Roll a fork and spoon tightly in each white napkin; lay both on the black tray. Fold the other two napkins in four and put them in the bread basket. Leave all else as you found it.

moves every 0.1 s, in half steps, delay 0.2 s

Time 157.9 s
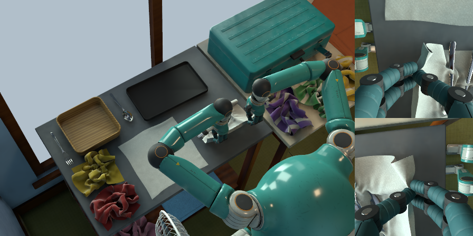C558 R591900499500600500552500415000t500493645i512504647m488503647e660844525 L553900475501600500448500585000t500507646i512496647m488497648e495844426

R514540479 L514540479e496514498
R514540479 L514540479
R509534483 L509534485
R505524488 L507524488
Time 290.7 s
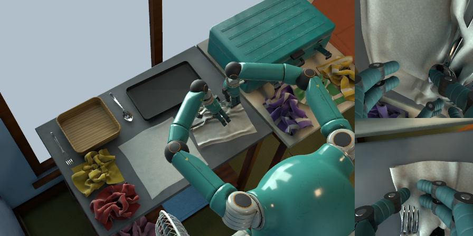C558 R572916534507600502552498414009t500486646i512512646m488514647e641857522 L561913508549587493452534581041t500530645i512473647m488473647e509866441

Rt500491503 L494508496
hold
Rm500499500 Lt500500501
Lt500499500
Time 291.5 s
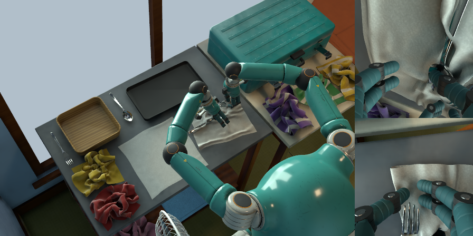C558 R572916534507600501552497414010t500485645i512512646m488513647e641857522 L559913506549587493452534581039t500529646i512473647m488473647e508866440

R502516502 L490506493t500501500
Rt500494503 L490506495
L490506495
L490506495
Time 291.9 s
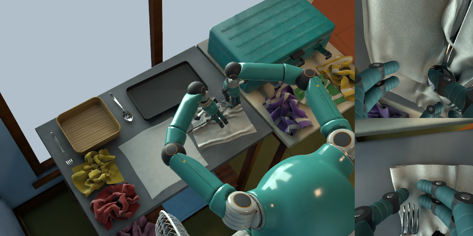C558 R572916534507600501552497415011t500485645i512512646m488513647e641857522 L558913505549587493452534581039t500529646i512473647m488473647e507866439

L488506495
Rt500494503 L488506495
L488506495
Rt500494502 L490508495
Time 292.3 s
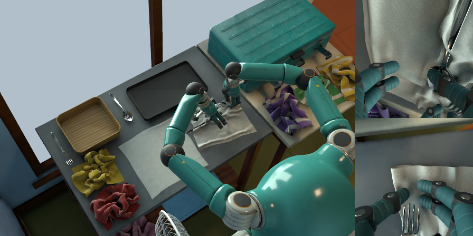C558 R572916534507600501552498415010t500486645i512512646m488513647e641857522 L556913504549587493452534581039t500528645i512473647m488473647e506866438

Rt500494502 L492508495t500502501
Rm500501500 L494506498t500503501
hold
Rt500495502
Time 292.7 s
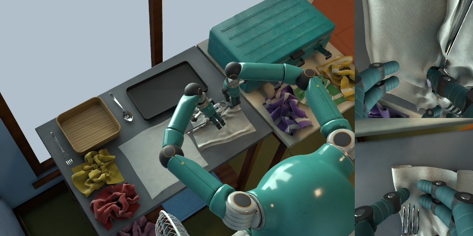C558 R572916534507600501552498415010t500486645i512512646m488513647e641857522 L555913504549587493452534581038t500528645i512473647m488473647e504866437

hold
hold
hold
Lt500504501
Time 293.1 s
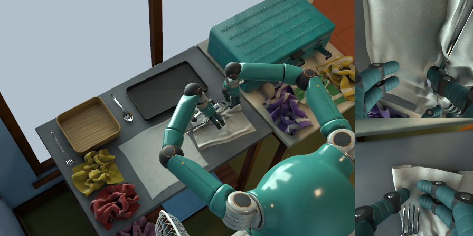C558 R572916534507600501552498415010t500486645i512512646m488513646e641857522 L555913504549587493452534581039t500528645i512473647m488473647e504866437

R502518500
L496508500
L494508498
L490506497t500504500
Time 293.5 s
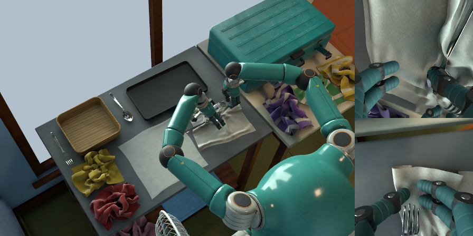C558 R572916534507600502552498415009t500486645i512512646m488513646e641857522 L555913503549587493452534581039t500529646i512473647m488473647e504866437

L488508495
L488508495
L488506493498498502500
L487506493
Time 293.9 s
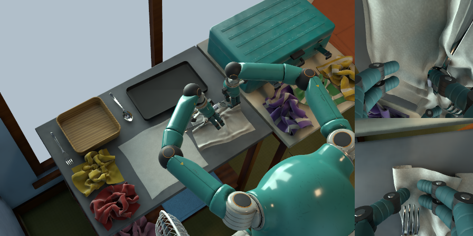C558 R572916534507600501552498415009t500486645i512512646m488513646e641857522 L554913503549587493452534581040t500530645i512473647m488473647e504866436

L486508495t500501501
Rt500495503 L488508495
Rm500500501 L490508495t500500501
hold
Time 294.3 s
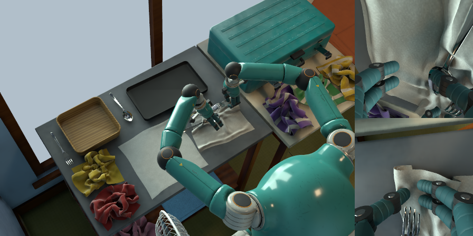C558 R572916534507600501552498415009t500486645i512512646m488513646e641857522 L552913502549587493452533581041t500531645i512473647m488473647e503866435

Lt500500501
hold
R504514500t500494502i500501500m500501500 L496506498t500499500
R502500498 L496492498
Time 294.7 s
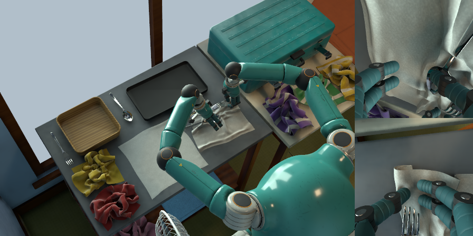C558 R572916534507600502552498415009t500487646i512512646m488513647e641857522 L552913502549587493452533581040t500530646i512473647m488473647e502866434

R500484496t500494502 L494474498
R495462492t500495501 L484460499503500508500
R489446483498500500500t500500499 L470458500509502515500
R484450471t500503499 L450466498513502519500
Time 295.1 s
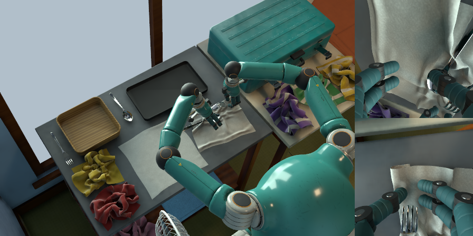C558 R572914533508600501552497415015t500482647i512513646m488514647e641856522 L550909502548587493451533581040t500530646i512473647m488473647e502864434

R483466463498500502500t500504499 L434476497514502521500
R475482458496500504500t500503499 L430488493514500521500
R473494460496500506500 L439496489515500519500
R475500464496500506500 L451500488513502517500
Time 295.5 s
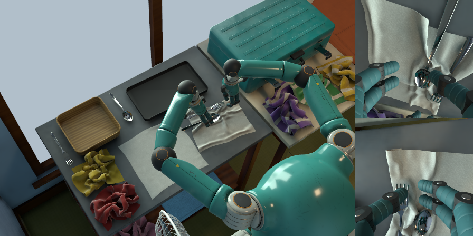C558 R568904527506600500552496415013t500484646i512513646m488514647e638852522 L539903501535594501448518584040t500530646i512473647m488473647e498858430

R480502470496500504500 L465500491509502513500
R489502483 L480502496506500506500
hold
hold
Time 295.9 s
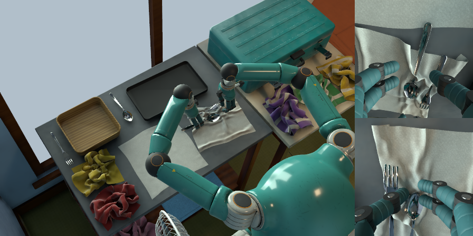C558 R563904520503600497552495415011t500485646i512513646m488514647e635853521 L529903499524597509448505585040t500530646i512473647m488473647e493855423

R500500500
R498500500t500496500i500505500m500504500 Li500499500m500499500
R488502495500504502500t500488500i500513500m500513500 L504504500498502500500
R479504488502506502500t500483500i500517500m500517500 L508508503498504500500
R473508482502510502500 L512514507498506498500
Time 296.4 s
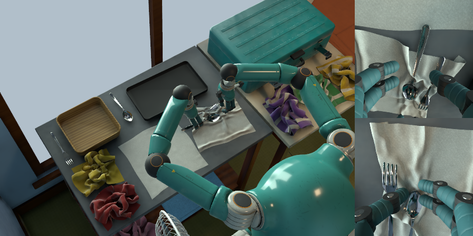C558 R563904519503600496552495415015t500483646i512515646m488515647e635853521 L529903499524597510448505585040t500530646i512472647m488472647e492855423

R469512482502512502500e475498490 L513520507498506498500
R471516482502512502500 L512524507498508498500
R475518484502512502500 L510526507498508498500
R481522488 L510532505
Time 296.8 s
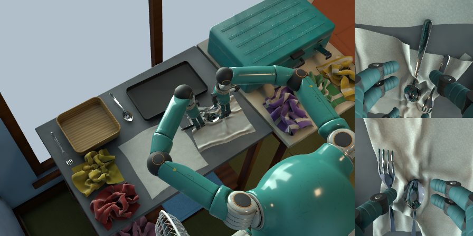C558 R557906516501600498545497411045t500468646i512530646m488530647e630853519 L531906501525596507451507587041t500530646i512472647m488472647e494856425

R485524493 L508532505498502500500
R490524493500502500500 L504528502
R496520496 L502522502
R498510498 L500512502
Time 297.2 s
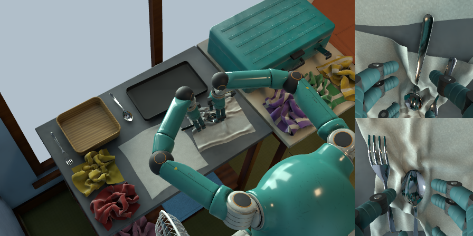C558 R553911514500600498541498409046t500468646i512531646m488531647e626855517 L533913502527596505455508589041t500530646i512472647m488472647e496860427

hold
L500500500
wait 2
L500502500
L500506500
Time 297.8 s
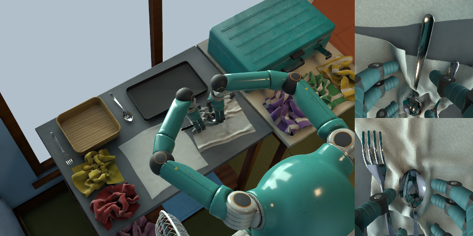C558 R552913513501600498541498409046t500468646i512531646m488531647e626857517 L533915502526596505454508589041t500530646i512472647m488472647e496861427

L500512500
L500514500
L500516498t500501500
hold
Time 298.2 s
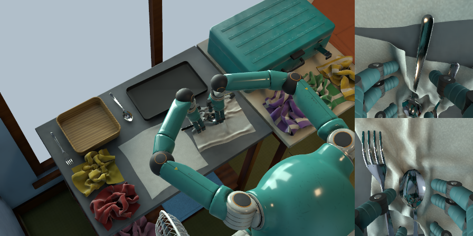C558 R552913513500600498541498409046t500468646i512531646m488531647e626857517 L533916502526596505454508589040t500529646i512472647m488472647e496862427

L500516498
hold
Lt500502501
Lt500503501
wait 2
R500506502t500503499i500499500m500498499 Lt500504501
R500510502t500507499i500496500m500494499
R500512502t500503500i500498500m500498500
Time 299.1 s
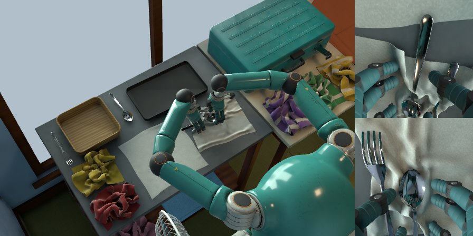C558 R552913513500600498541498409046t500468646i512531646m488531647e626857517 L533916502526596506454507589039t500528645i512472647m488472647e496862427

R500512502500498500500t500506499i500495499m500495499 L500516498t500504502
R502512502t500497500i500501500m500502500
R502512502 Lt500505502
R500508502t500496501
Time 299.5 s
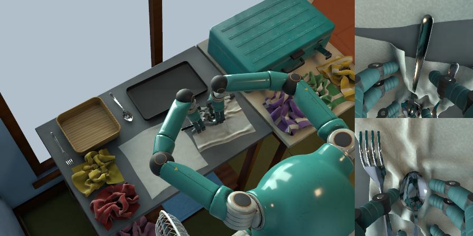C558 R553915513500600498541498409039t500472645i512528646m488528646e626858517 L533916502526596506454507589040t500529645i512472646m488472647e496862427

hold
Li500499500
Lt500506502
hold
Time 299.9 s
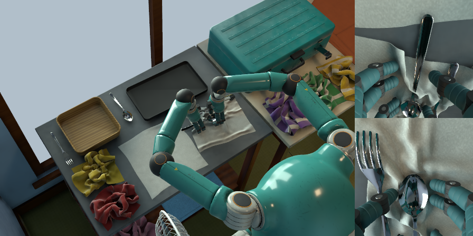C558 R553916513500600498541498409042t500470645i512529646m488529646e626859517 L533916502526596506454507589040t500528645i512472647m488472647e496862427

hold
hold
R498502504 Lt500506502i500501500
Lt500507502
hold
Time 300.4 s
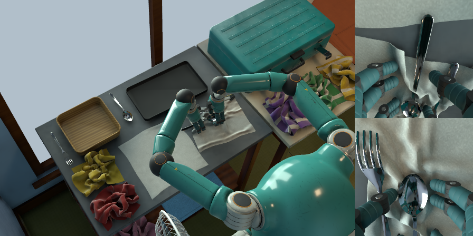C558 R553916513500600498541498409043t500469646i512529646m488529646e626859517 L533916502526596506454506589040t500529645i512471647m488472647e496862427

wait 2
Rt500505500i500496500m500496500 Lt500507502
hold
Rt500505500i500496500 Lt500508502
Rt500504500i500496500m500496500
Rt500502499i500499500m500499500
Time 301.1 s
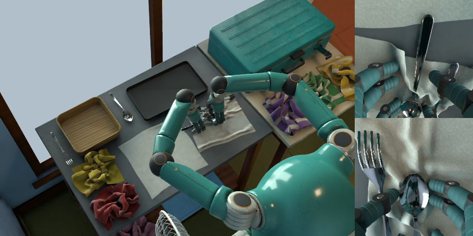C558 R553916514500600498541498409037t500472645i512527646m488527646e626859517 L533916502526596506454506589040t500529645i512472647m488472647e496862427

Rt500505499i500497500m500496500
Rt500509498i500494499m500494499
Rt500510497m500493498 Lt500508502
Ri500494498m500493498
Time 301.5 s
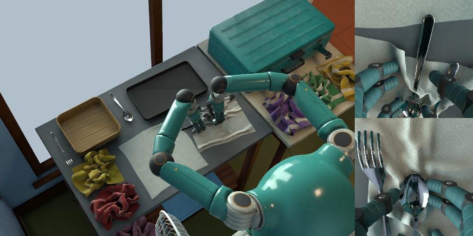C558 R553916514500600498541498409034t500474645i512525646m488526647e626859517 L533916502526596506454506589040t500529645i512472647m488472647e496862427

Rt500507499i500495499m500494499 Lt500509502
Rt500504499
Rt500502500i500498500
Rt500501500
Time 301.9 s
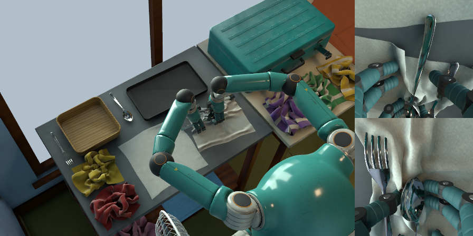C558 R553916514500600498541498409021t500482643i512520645m488521645e626859517 L533916502526596506454506589040t500529645i512472647m488472647e496862427

Rt500500501i500499500m500498500
Rt500499501m500499500
Ri500500501
hold
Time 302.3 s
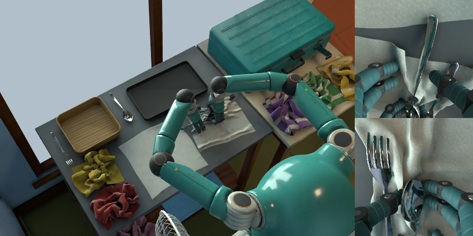C558 R553916514500600498541498409020t500482644i512519646m488520646e626859517 L533916502526596506454506589040t500529645i512472647m488472647e496862427

Lt500509501
hold
hold
hold
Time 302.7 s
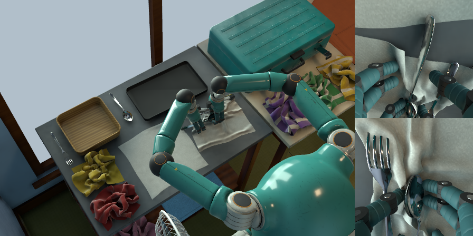C558 R553916514500600498541498409021t500482645i512519647m488519646e626859517 L533916502526596506454507589041t500529645i512472647m488472647e496862427

hold
R500498502m500500501 L500516500i500499500
R500496502 Lt500508502
R500494502
R498494500
R498494500
R498494502
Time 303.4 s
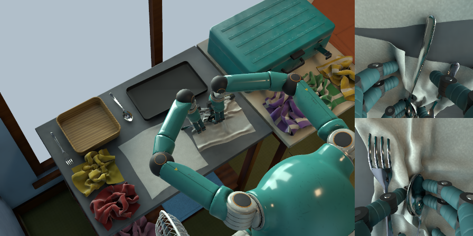C558 R553915514500600498541498409021t500482645i512519647m488520647e626858517 L533916502526596506454507589041t500530645i512471646m488472647e496862427

Rt500495501i500503500m500502500 Lt500507502
R500500502 Lt500507503
hold
Ri500501500
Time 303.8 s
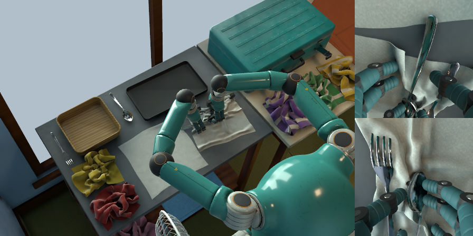C558 R553914514500600498541498409022t500481645i512520647m488520647e626858517 L533916502526596506454507589041t500530645i512471646m488472647e496862427

hold
hold
Rt500506500i500495500m500494500
hold
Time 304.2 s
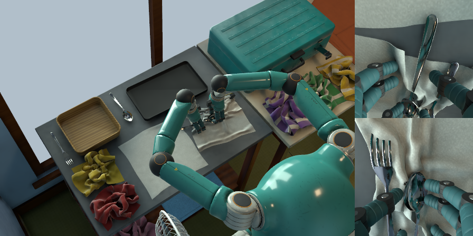C558 R553914514500600498541498409028t500477646i512522647m488521647e626858517 L533916502526596506454506589040t500529646i512471646m488472647e496862427

Ri500495500 L500516498t500507501
Rt500506500i500495500m500494500
Rt500506500i500495500m500494500
Rt500506500i500495500m500494500
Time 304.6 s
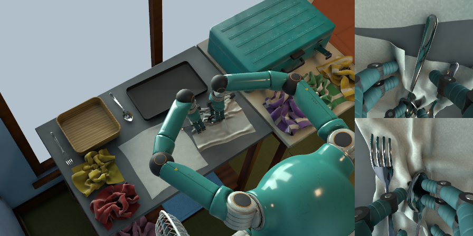C558 R553914514500600498541498409018t500482646i512518647m488516647e626858517 L533916502526596506454506589041t500529646i512471646m488472647e496862427

Rt500506500i500495500m500494500
Rt500504500i500495500m500494500
Rt500500499i500494500m500494500
Ri500494499m500493499
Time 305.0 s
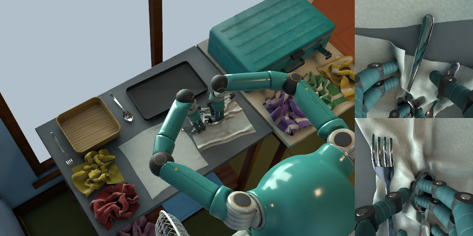C558 R553914514500600498541498409007t500488646i512513647m488510647e626858517 L533916502526596506454507589041t500530645i512471646m488472647e496862427

Rt500503499i500499499m500498499 Lt500506501
Rt500507498i500498498m500497498
Rt500510497i500497498m500497498 Lt500505501
Rt500509497m500495498 Lt500505502
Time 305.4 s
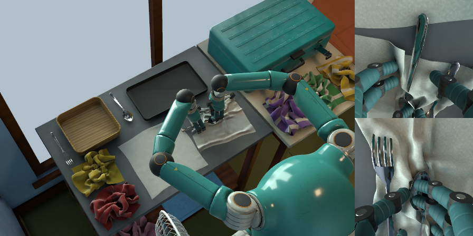C558 R553914514500600498541498409003t500486646i512508647m488505647e626857517 L533916502526596506454507589041t500530645i512471646m488472647e496862427

Rt500509497i500495499 L500516500
Rt500509496i500494498m500494497
Rt500510496m500493497
hold
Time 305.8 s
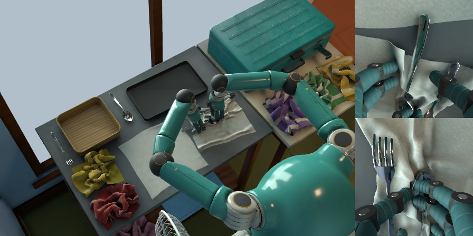C558 R553913514500600498541498409001t500490646i512509646m488506647e626857517 L533916502526596506454507589041t500529645i512471646m488472647e496862427

hold
hold
hold
hold
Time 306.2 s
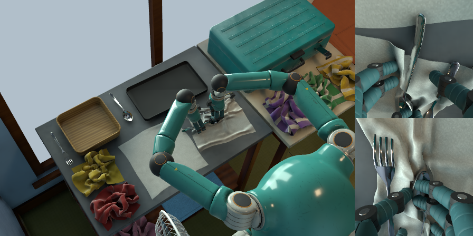C558 R553913514500600498541498409000t500490645i512509646m488506646e626857517 L533916502526596506454506589041t500529645i512471646m488472647e496862427

Lt500505502
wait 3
Lt500505501
hold
hold
R500502502
R500498502
R502494502
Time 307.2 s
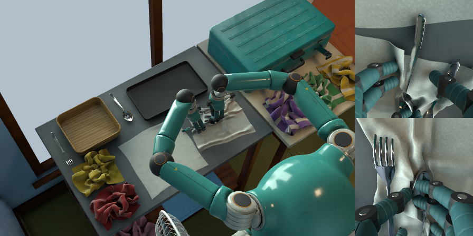C558 R553913514500600498541498409000t500491645i512509646m488506646e626857517 L533916502526596506454506589040t500529645i512471646m488472647e496862427

R504492504
R508492505
R510494507
R511496509
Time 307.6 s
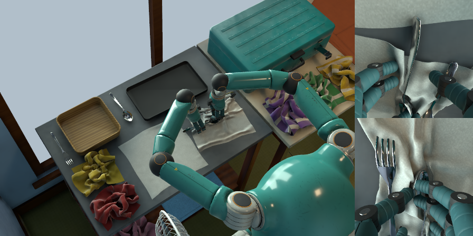C558 R553912514500600498541498409000t500491645i512509646m488506647e627857517 L533916502526596506454506589040t500529645i512471646m488472647e496862427

R513498509
R515500507
R515500507
R513502507
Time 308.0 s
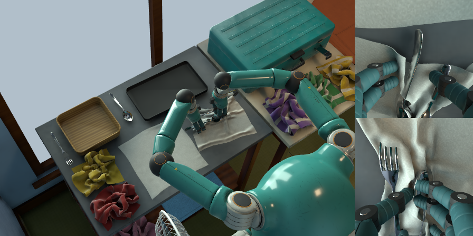C558 R556911515500600498541498409000t500491645i512509646m488507647e629856518 L533916502526596506454506589040t500529645i512471646m488472647e496862427

R511502509
R511502509 Lt500506502
R513500507
R512500507
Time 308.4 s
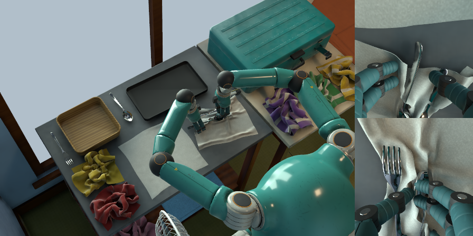C558 R559911517500600498541498409000t500491645i512509646m488507647e632856520 L533916502526596506454506589040t500529645i512471646m488472647e496862427

hold
R502502504
hold
hold
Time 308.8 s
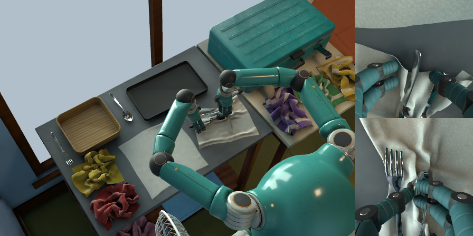C558 R561911518500600498541498409000t500491645i512509646m488507647e634856520 L533916502526596506454506589040t500529645i512471646m488472647e496862427

R500500502
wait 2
R498498500 L500508498
Rt500512494i500490496m500489495 L498498498
R498496500t500514493i500489495m500488494 L494490500496502500500
R498494500 L490482499498502502500
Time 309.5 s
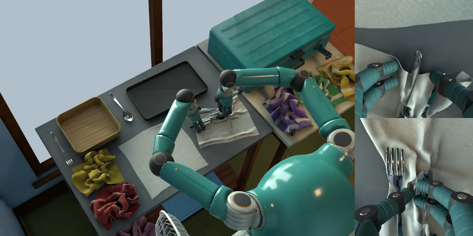C558 R561910518501600498541498409000t500492645i512509646m488507647e635856521 L533916502526596506454507589042t500530646i512471646m488472647e496862427

R496492498500504502500 L488478499497506508500t500498499
R494494496498506502500 L482480499495512512500t500496499
R494496498498506502500 L480484498495514514500t500496499
R494496498500506504500 L478488500495514516500t500497499
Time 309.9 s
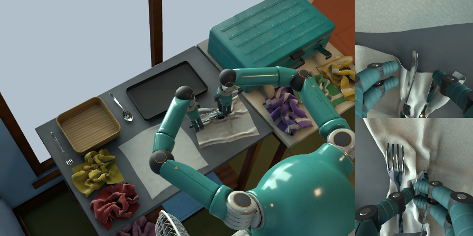C558 R560909517500600498540498408000t500492645i512508646m488506647e634856520 L531912501522597503457507590045t500533647i512471646m488472647e496859428

R494494498500508504500 L480492500495512516500
R496492498498508504500 L484492501497512516500
R494492498498508504500 L486494501497514516500
R492492497498508504500 L490496503497514514500
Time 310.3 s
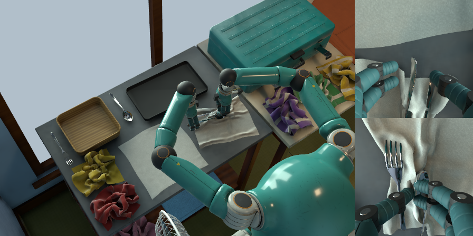C558 R559908517497600497535498406000t500492645i512508646m488506647e634856520 L526910501512599498465506594041t500530645i512471646m488472647e498856431

R494494498498506504500 L494498504497512512500
R496496498500504504500 L496500504499508508500
R498498498500502502500 L498502502500504504500
L500500500
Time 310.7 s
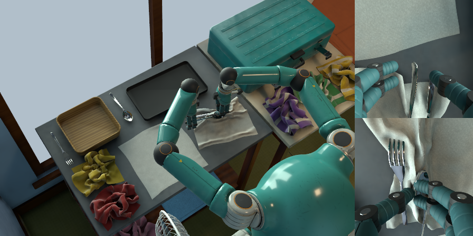C558 R558907516494600496530498405000t500492645i512508646m488506647e634856521 L524909502502600495474505596041t500530645i512471646m488472647e500853433

hold
hold
hold
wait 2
R500500498
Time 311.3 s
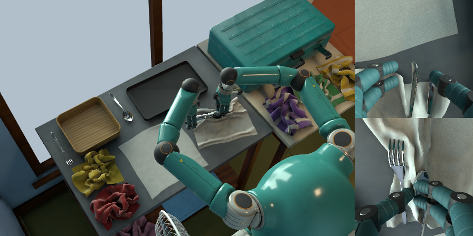C558 R558906516494600496530498405000t500492645i512508646m488506647e635856521 L524909502501600495475505597041t500530645i512471646m488472647e500853433

hold
hold
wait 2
L504502500502502500500t500492500i500508500m500509500
L508504501t500498500i500501500m500502500
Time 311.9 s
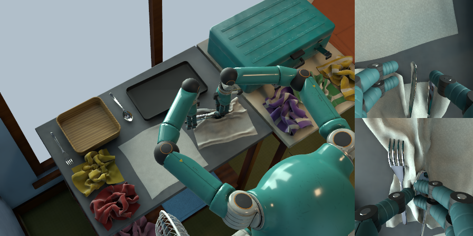C558 R558906516494600496530498405000t500492645i512508646m488506647e635856521 L523909502501600495475505597041t500530645i512471646m488472647e500853433

L510506501502502500500t500494499i500505499m500505499
L510506501t500495500i500505500m500505500
L508504501502502500500t500495500i500504500
L508504501i500504500
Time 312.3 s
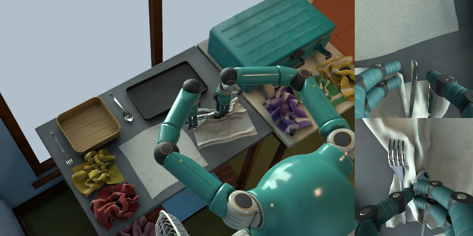C558 R558906516494600496530498405000t500492645i512508646m488506647e635856521 L525910502501600497476504597033t500526645i512474646m488476647e500853433

Lt500499500i500501500m500501500
Lt500494498i500504499m500505498
Lt500498500i500502500m500501500
Lt500497499i500502499m500503499
